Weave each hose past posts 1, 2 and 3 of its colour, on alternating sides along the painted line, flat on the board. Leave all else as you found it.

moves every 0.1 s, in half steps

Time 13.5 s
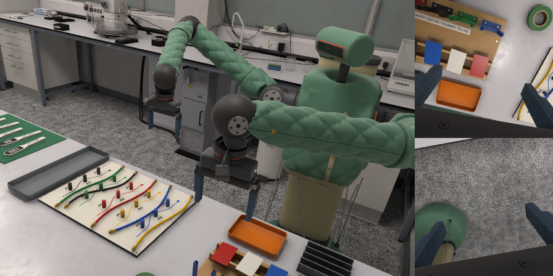C526 R471634533500600500410500544110e487552656 L520611391500600500410500544110e644574413

R503496501500500500460 L503496501
R501496486500502500460
R499496462500504500460
R499496445500506500460
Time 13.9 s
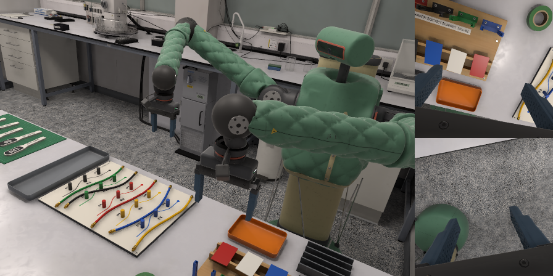C526 R471634527500600500411500546060e484553652 L520611391500600500410500544110e644574413

R501496440500508500460e438552443
R501494440498508501500e442552441 L504498503
R499494441498506501500
R498494444498506501500
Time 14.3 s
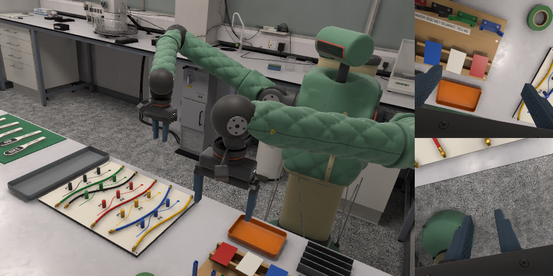C526 R470634514500600500414500551030e474561641 L520611391500600500410500544110e644574412

R501494444498508501500e488458424
R499494441500508500500e503422414
R500494429500508500500e501426399
R499496420498508501500e495446395 L503496501
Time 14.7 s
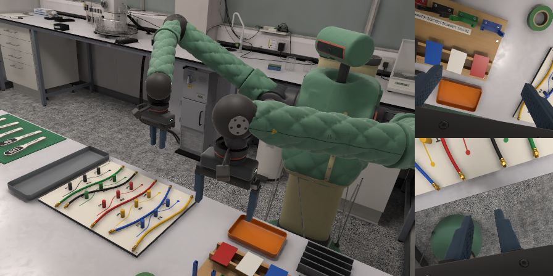C526 R470633501500600501417500556030e473548624 L520611391500600500410500544110e644574412

R498496410498510501500
R497496408498512501500
R498496402498512501500
R499496404498510501500
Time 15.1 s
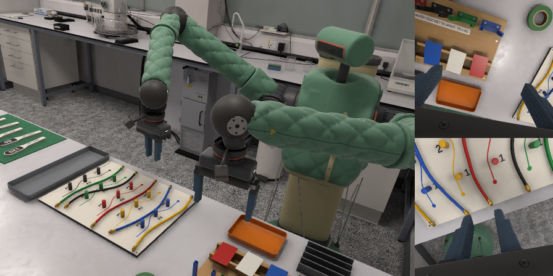C526 R469634478500600501423499563030e474538601 L520611391500600500410500544110e644574413

R498496402498510501500
R498496401497512499500
R496498402497512499500
R497500403498512501500e502512384
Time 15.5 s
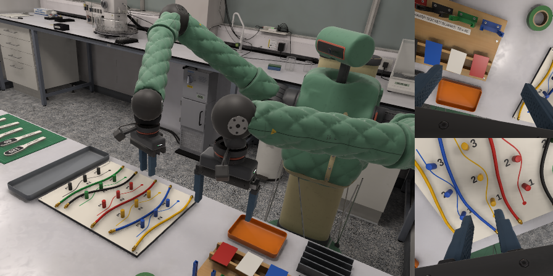C526 R468634458501600500428500569030e476534578 L520611391500600500410500544110e644573413

R498500405498512501500e488538397
R496502406498510501500e488544399
R497504417498510501500e488546408
R500502434498508501500e491544425
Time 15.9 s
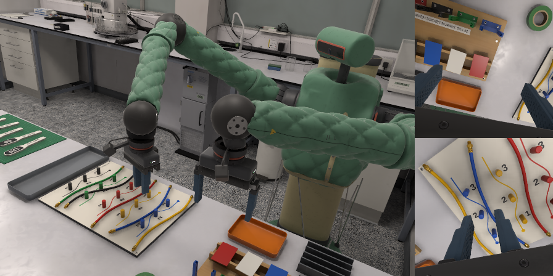C526 R467635436500600501434500575030e474540560 L520611391500600500410500544110e644573413

R500498463498504501500e494532448 L504496503
R503496489
R503494501
hold
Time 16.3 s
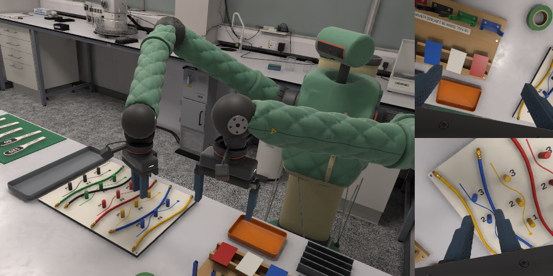C526 R467635433500600500435500576030e474543556 L520611391500600500410500544110e644573413

hold
R503498501
L503498501
R505494502
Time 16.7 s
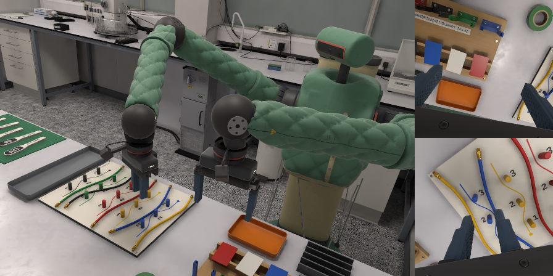C526 R467636433500600500435500576030e474543556 L520611391500600500410500544110e644573413

hold
hold
hold
R487524493500500500490
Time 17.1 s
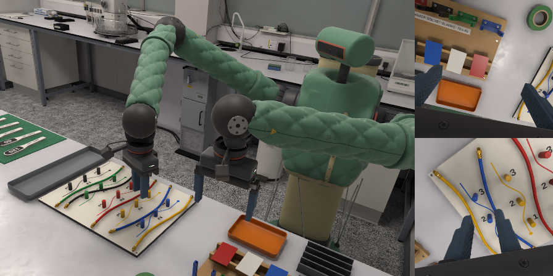C526 R467635433500600500435500576030e474543556 L520611391500600500410500544110e644573413

R471552484
R467566482
R473562485
R480562488
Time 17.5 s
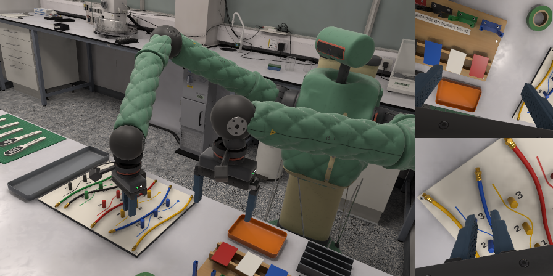C526 R460651429501600500435500576020e472550549 L520611391500600500410500544110e644573413

R487558493
R495542498
R500524500
R503514501
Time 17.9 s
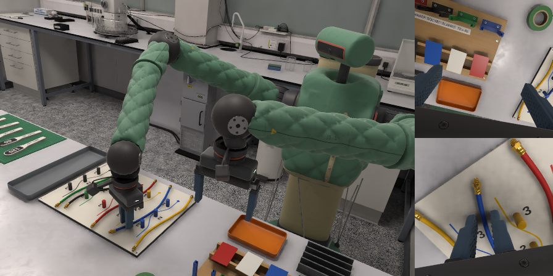C526 R458660428500600500435500576020e471554546 L520611391500600500410500544110e644573413

R503506501
hold
hold
R501496502501502502480
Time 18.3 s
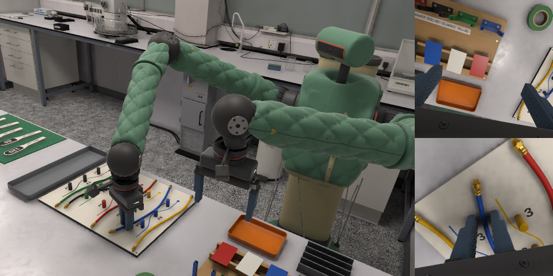C526 R458661428500600500435500576020e470555546 L520611391500600500410500544110e644573413

hold
R503496501500500500500
hold
hold
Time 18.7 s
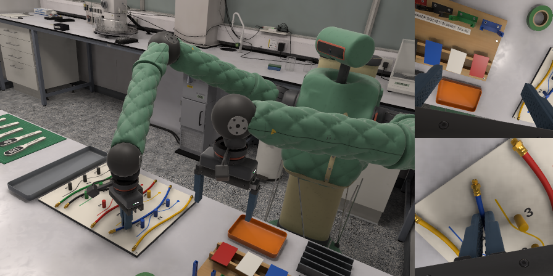C526 R458661428500600500435500576006e471555545 L520611391500600500410500544110e644573413

hold
hold
hold
R504494503
hold
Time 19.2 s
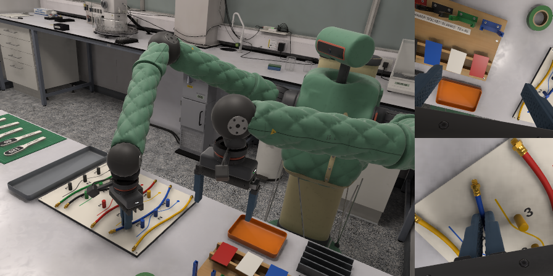C526 R458661428500600500435500576006e471555545 L520611391500600500410500544110e644573413

hold
hold
hold
R505464509500494500500
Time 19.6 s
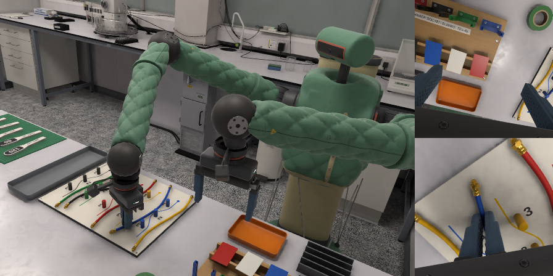C526 R458661428500600500435500576006e471555546 L520611391500600500410500544110e644573413

R509432516500486500500
R516408528498480501500
R521402538500474500500
R524404548500472500500
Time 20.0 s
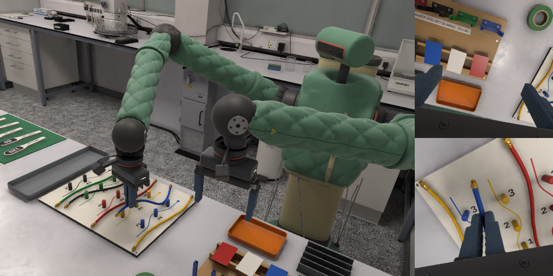C526 R461643434500600499425500566006e471548556 L520611391500600500410500544110e645573413

R531412556502472499500
R533416564503476501500
R537418571503482501500
R542422575
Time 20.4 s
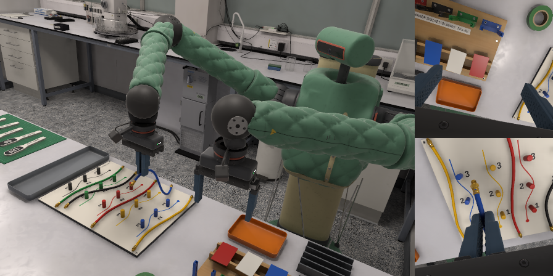C526 R467625448499600500414500551006e471543573 L520611391500600500410500544110e644574413

R544426579
R543434574
R543438572
R534448557
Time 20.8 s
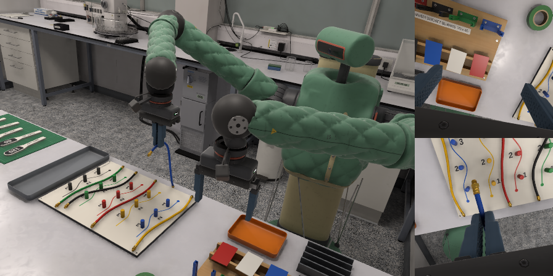C526 R476611464499600500414500550006e471540591 L520611391500600500410500544110e644574413

R527454540
R527456515
R531454494500500500500e505488481
R534464488e505488472
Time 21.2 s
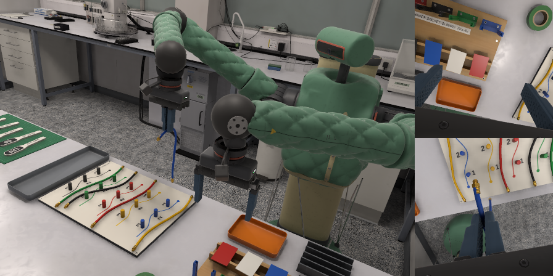C526 R481602469500600500414500551006e473538595 L520611391500600500410500544110e644574413

R532476487
R532486487
R532494487
R533506489
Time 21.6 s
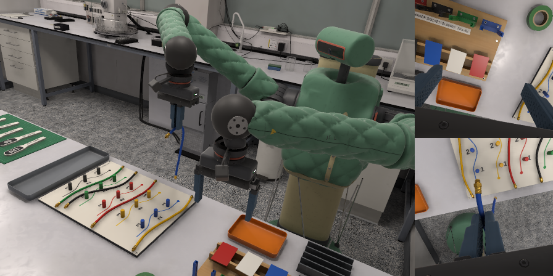C526 R488598466499600500414500550006e475535591 L520611391500600500410500544110e644574413

R531514490
R519510494
hold
hold
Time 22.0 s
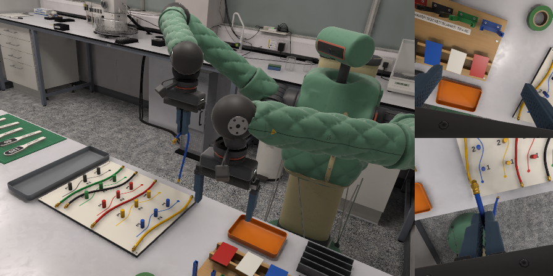C526 R492601464500600500414500550006e476534589 L520611391500600500410500544110e644574413

hold
hold
hold
hold
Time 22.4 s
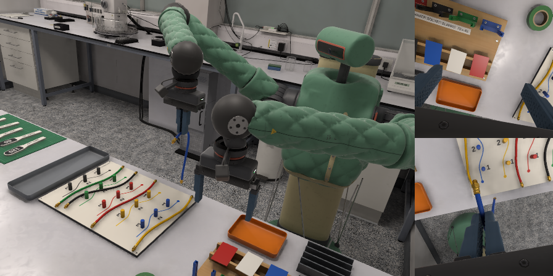C526 R492601464500600500414500550006e476534589 L520611391500600500410500544110e644574413

R496530480
R486562455
R475564434500502500500
R469550419500504500500
